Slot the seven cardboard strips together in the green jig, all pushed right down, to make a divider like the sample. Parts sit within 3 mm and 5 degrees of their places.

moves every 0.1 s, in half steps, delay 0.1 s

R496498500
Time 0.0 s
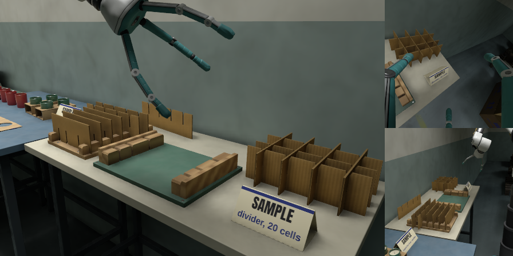C517 R501517393578561486484498401175t500404700i583548700m417548700e487406364

R497498499
R499496498500502500500
R503492493502504499500
R510488489502508499500
R516486483503512498500
R521482477503514498500e496492455
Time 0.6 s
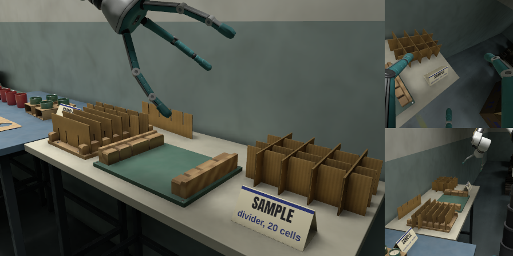C517 R502517392578561485482498402175t500404700i583548700m417548700e487405362

R527480472505518497500e494490448
R530476465506522499500e491488435
R533476458506526499500e491488428
R535474455509528499500e489492417
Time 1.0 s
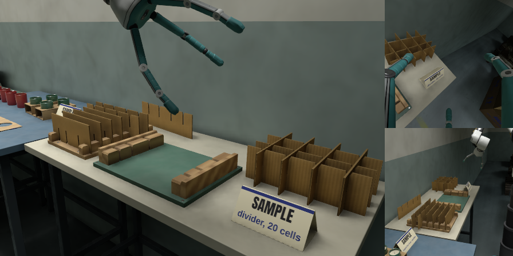C517 R506514388577560479474501404175t500404700i583548700m417548700e486404356

R538474451510532501500e488496411
R537476446514534503500e484502402
R535478443517536504500e483506396
R533482440518538506500e480514392
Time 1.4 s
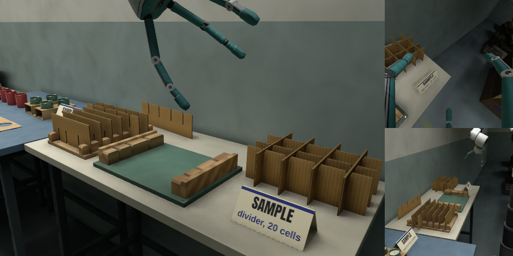C517 R512511380573562470458505409175t500404700i583548700m417548700e484403344

R530488439520538509500e478522389
R528494443523538511500e477532387
R523502446526538515500
R518508453528538515500
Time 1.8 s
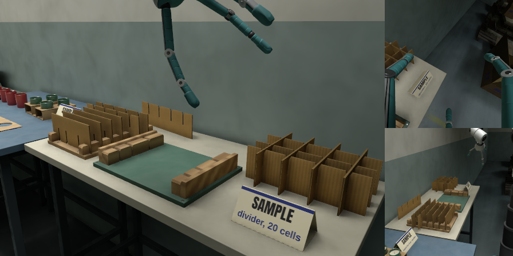C517 R517509370563569464441512420175t500404700i583548700m417548700e480405327

R515516460530536519500
R511524472534534521500
R507532484536532525500e485586403
R503538498539530525500e489598413
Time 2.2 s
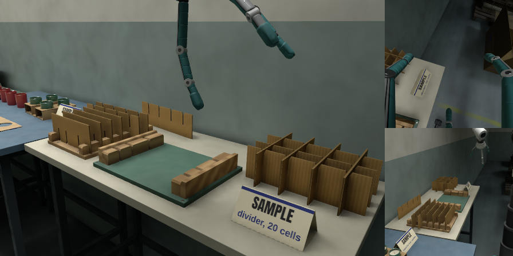C517 R519512364549580464425517436175t500404700i583548700m417548700e477413311

R501542513540526527500e493606424
R498544532541520529500e498610440
R495544550542516530500e504614453
R495544569545512531500e509616469
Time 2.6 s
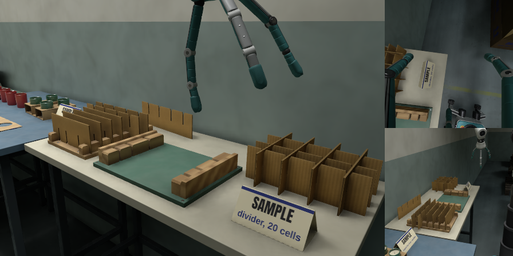C517 R519519365532592477414517451175t500404700i583548700m417548700e476428299

R494540586545508531500e515616482
R492534601544504529500e521612499
R488528618544498529500e528602518
R485522632541496529500e532596532
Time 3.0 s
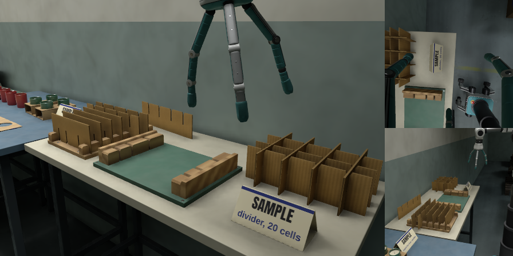C517 R517527377515599498409513460175t500404700i583548700m417548700e478446295

R479514645541492529500e538588547
R472506653540490527500e541576559
R464498663537488526500e543568570
R459488669536486525500e545556580
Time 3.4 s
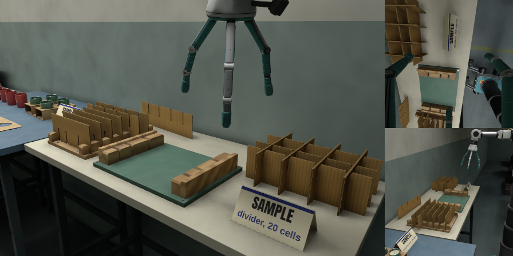C517 R514530399499598520409507459175t500404700i583548700m417548700e484462302

R454478669533482522500e547546595
R452468666529480520500e545532599
R449460661526480515500e542520603
R449452654522480512500e539506601
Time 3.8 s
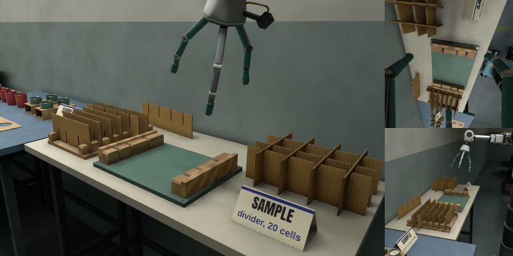C517 R507528426484592536412503453175t500404700i583548700m417548700e491470316

R448448647520480509500e535496603
R449444638517480508500e531484600
R449442628515482505500e527476596
R451442615513482502500e523468594
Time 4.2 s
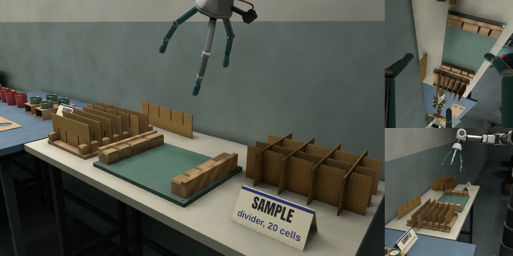C517 R499520450474587543417504444175t500404700i583548700m417548700e497470333

R452442605509484499500e518464586
R456442596508486498500e513460579
R459446586508486498500e510456574
R463448577507488496500e506460562
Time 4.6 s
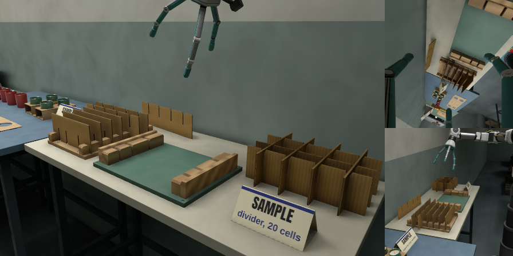C517 R493513465470584545422506437175t500404700i583548700m417548700e501465348

R467452565504490495500e503460559
R471456556504492495500e502462548
R473462547502492496500e499462540
R478468540502494496500
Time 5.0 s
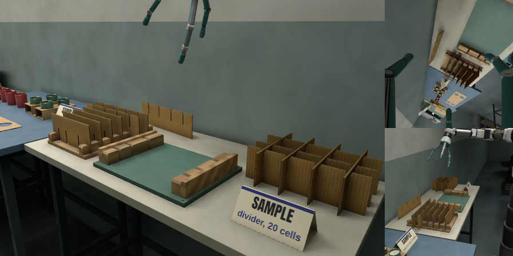C517 R487505478469583545427509432175t500404700i583548700m417548700e501458358

R482472532502494496500
R484478524502496496500
R489484516
Re500490507
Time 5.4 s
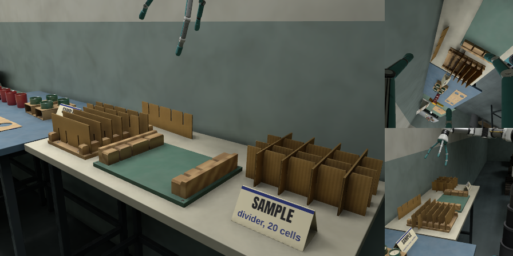C517 R485501483469584545429511430175t500404700i583548700m417548700e501454363

hold
R497496502
hold
hold
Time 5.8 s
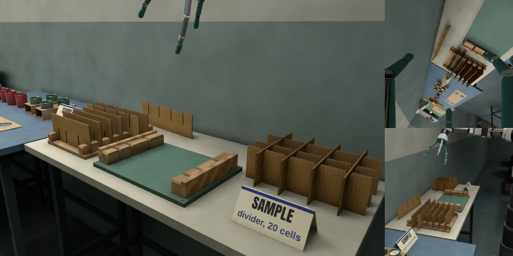C517 R484500485469584545430512430175t500404700i583548700m417548700e501453364

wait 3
R493496500
hold
hold
R494496499
hold
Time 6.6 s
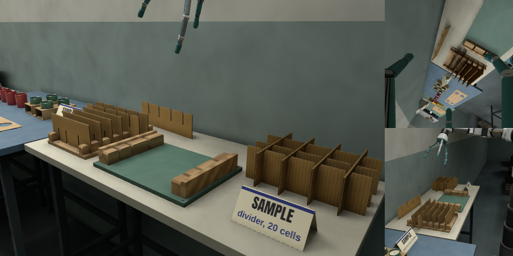C517 R484499485469583546430512430175t500404700i583548700m417548700e501453364

hold
R496500500
R496512500e501530502
R496530500e501560506
R497552499e502582503
R498564501e502594503
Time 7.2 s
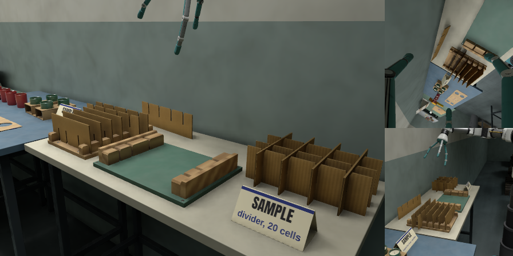C517 R484500485469583546430512430175t500404700i583548700m417548700e501456364

R497568499e502596503
R497562499e502592503
R497560499e503586505
R497558499e503584505
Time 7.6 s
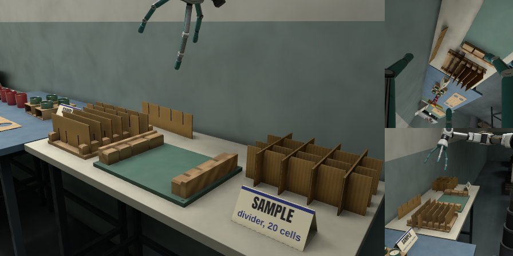C517 R484511485469583545430512430175t500404700i583548700m417548700e502470365

R496558500e503584505
R496554500e504584507
R496544500e504582510
R496528500e502566508
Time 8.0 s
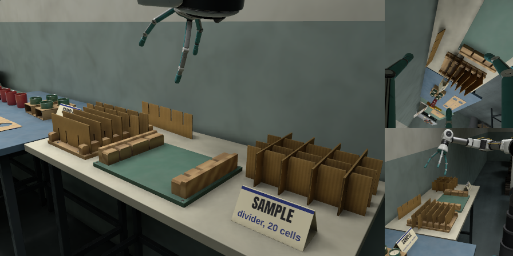C517 R484519485469583545430512430175t500404700i583548700m417548700e502482366

Re501544506
hold
R496500498
hold
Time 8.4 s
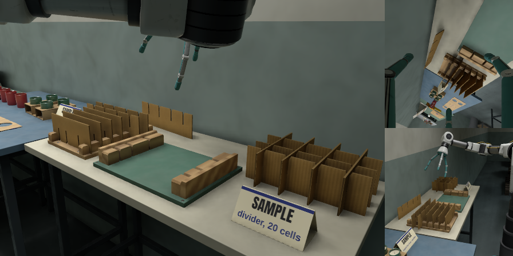C517 R484524485469583546430512430175t500404700i583548700m417548700e502490367

hold
R493506516t500504500i497498500m503498500
R490512534t500509500i492495500m508495500
R486518553t500512500i490494500m510494500
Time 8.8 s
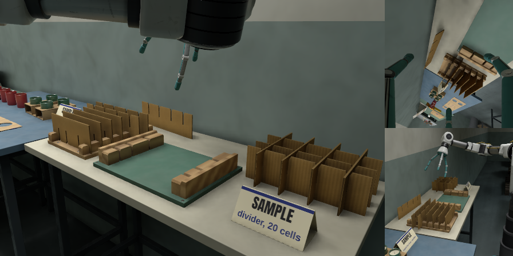C517 R484524485469583546430512430175t500405700i583548700m417548700e502491367

R484522566t500511500i490495500m510495500
R482524574t500511500i490495500m510495500
R482526577499500498500t500511500i490495500m510495500
R482526577t500511500i491494500m509494500
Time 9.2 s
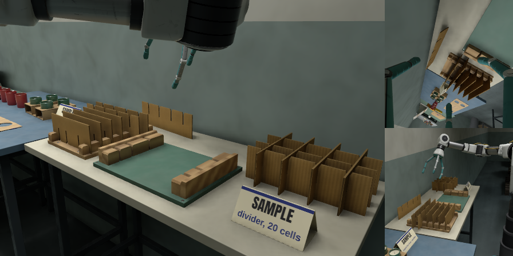C517 R482528495469583545430512430143t500422700i567539700m433539700e501492376

R482526577t500511500i491494500m509494500
R482526577t500511500i491494500m509494500
R483526576t500511500i490495500m510495500
R483526576t500511500i490495500m510495500
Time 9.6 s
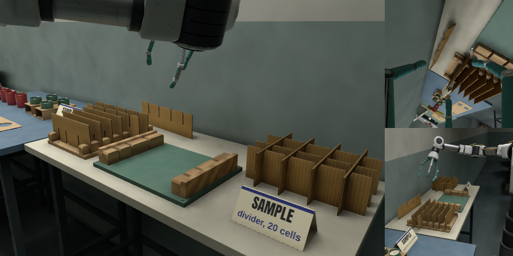C517 R479532507469584545430511430115t500437700i556532700m444532700e498493387

R481526575t500511500i490494500m510494500
R481528575t500511500i490494500m510494500
R481530575t500512500i490494500m510494500
R484534573t500512500i490494500m510494500
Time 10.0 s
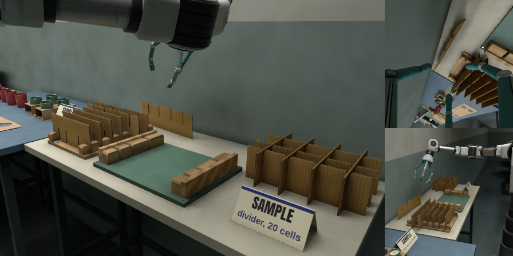C517 R478536518469584545430511430090t500449700i545526700m455526700e494494398

R483536572t500512500i490494500m510494500
R484540569t500512500i489494500m511494500
R484546566t500513500i489494500m511494500
R486552561t500513500i489494500m511494500
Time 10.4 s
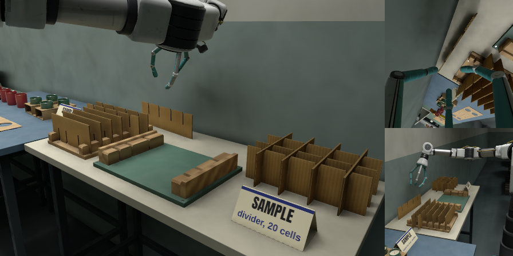C517 R475543530469584545430511429056t500467700i530517700m470517700e488495409

R487558555t500512500i489494500m511494500
R488564545t500506500i495497500m505497500
R490568537t500504500i495497500m505497500
R491564524t500504499i495497499m505497499
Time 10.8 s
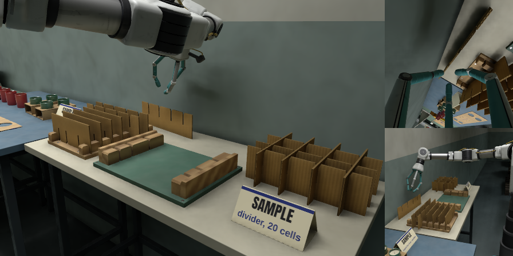C517 R474552538469584545430511430030t500480700i519511700m481511700e482498417

R493556516t500510497i488493496m512493496
R495538508t500502499i498498499m502498499
Rt500497501i502501501m498501501
hold
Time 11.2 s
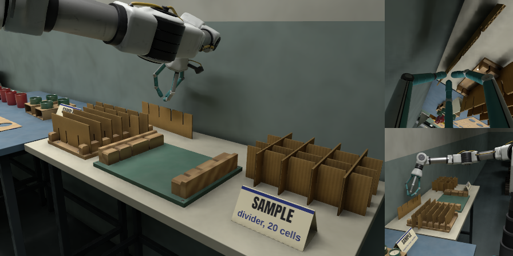C517 R473560541469584545430512430015t500486698i512507698m488507698e478502421

Rt500497501
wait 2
R495516496
R493534493502500499500
R492554491
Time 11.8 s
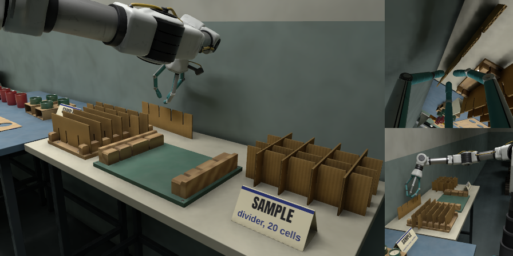C517 R473561541469584545430512430023t500482700i515509699m485509699e478502421

R493562493t500503500i498499500m502499500
R495554496t500505500i496498500m504498500
R497540499t500505500
R498524501t500505500i496498500m504498500
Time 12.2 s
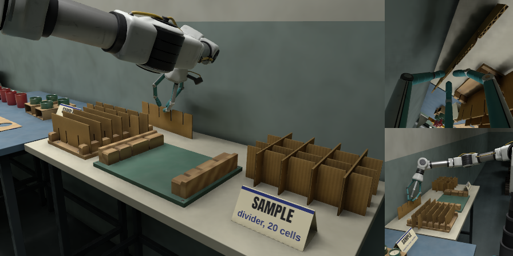C517 R473570540469584545430512430019t500485700i514508699m486508699e478507419

Rt500505500i496498500m504498500
Rt500505500i496498500m504498500
Rt500505500i496497500m504497500
R497498499t500501500i496497500m504497500
